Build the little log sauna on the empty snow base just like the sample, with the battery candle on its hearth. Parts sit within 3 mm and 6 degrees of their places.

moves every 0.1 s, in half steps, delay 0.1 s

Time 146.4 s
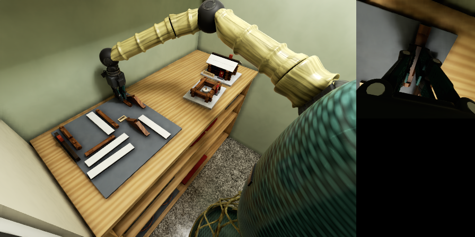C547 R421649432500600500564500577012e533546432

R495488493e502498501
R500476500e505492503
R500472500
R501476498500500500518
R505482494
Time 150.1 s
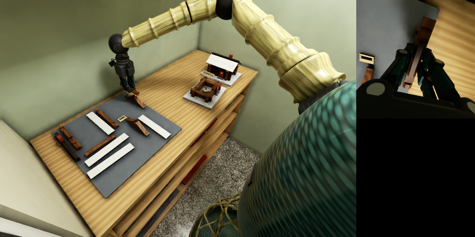C547 R439633434500600500563500578019e552535440

R606500530499498497500e601494535
R606500530499498497500e601502532
R605500532499496497500
R605502532498496499500
R605500532e611512521
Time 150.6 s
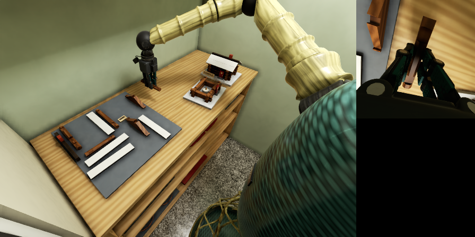C547 R467633442500600500561500579019e580534449

R608500531501498498500e612520518
R606500530501496498500e611524512
R606500530e611528508
R605500532499498497500e613534504
R605500532499496497500
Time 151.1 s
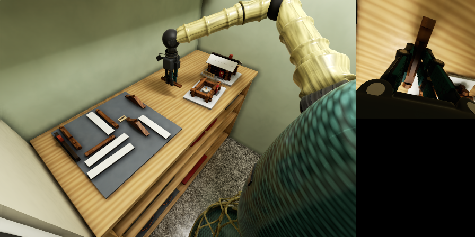C547 R499633451499600500559500581019e618541453

R606502530
R606500530501498498500
R605500532501496498500
R605500532
R606502530499498497500
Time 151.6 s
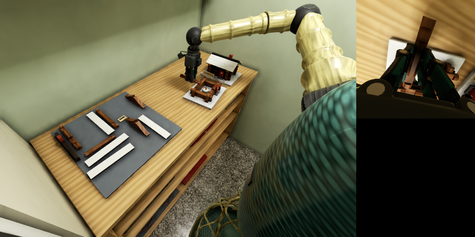C547 R527632460499600500556501583019e649558449

R600502529499498497500
R592504527501496498500
R576506523
R561510518
R537514510
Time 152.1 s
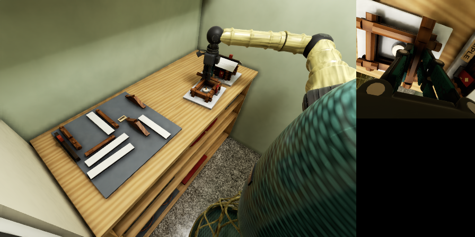C547 R550633467499600500554501584019e668578441

R521514504
R507508499
hold
R497498496500498500500
hold
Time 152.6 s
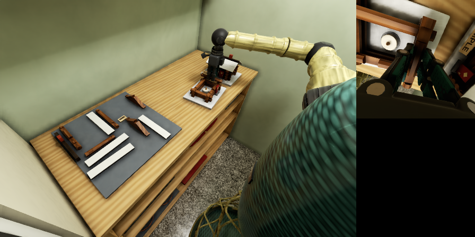C547 R556636469500600500554500584019e672584438

hold
hold
hold
R503506499500502500500
R503512499501504498500
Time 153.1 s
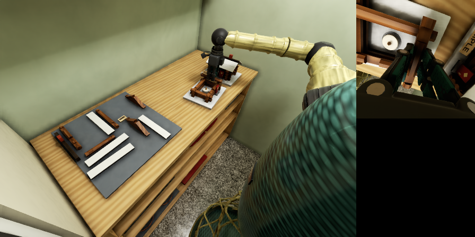C547 R556636468500600500554500584019e672584438

R502516501
R501516503
R502514501
R499510497499498502500
hold
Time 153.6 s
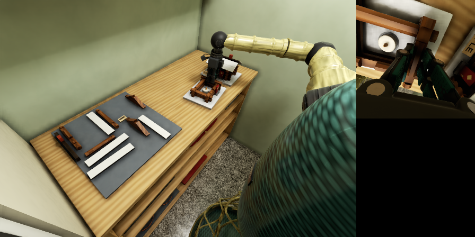C547 R556640469501600500555500584019e672584438

R499500497
hold
hold
R499500497500500500514
R499500497500500500506
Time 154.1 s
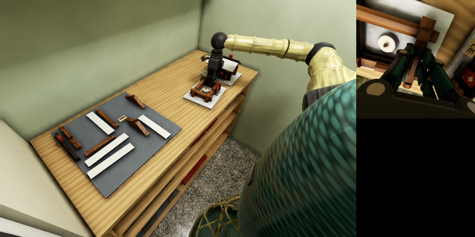C547 R556641468500600500554500584019e672585438

R500500500
hold
hold
hold
R499490497
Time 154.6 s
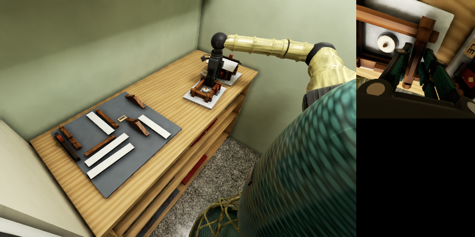C547 R556641469500600499554501584025e672585438

R499474497
R489460490500498500500
R474456477500494500500
R453464460501486498500
R434478441501480498500
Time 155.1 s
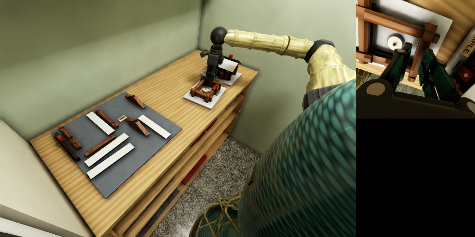C547 R551632464500600500550500587025e668579441

R419490431500478500503
R414498426500476500503
R414500426500476500494
R414502426499476502500e413428525
R416502427499476502500
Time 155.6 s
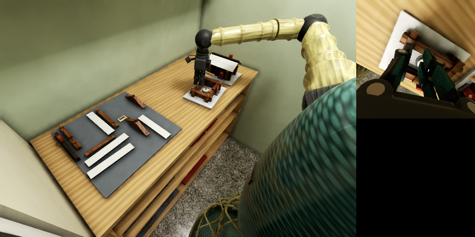C547 R531631448501600500532499595022e651559448

R417504430499476502500
R418504433498474504500
R416506432498474504500e395448506
R415504429499476502503e388458503
R413502428499476502500
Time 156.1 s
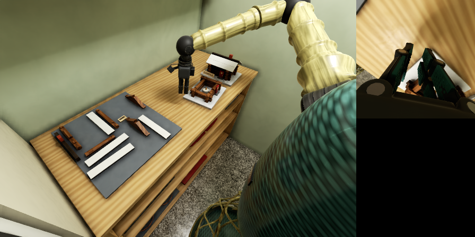C547 R508633429501600500509500600022e623541452

R413502428499476502496
R415504429499476502500e388470489
R415504429499476502497e390480486
R415504429499476502500e392486482
R415502429499474502500
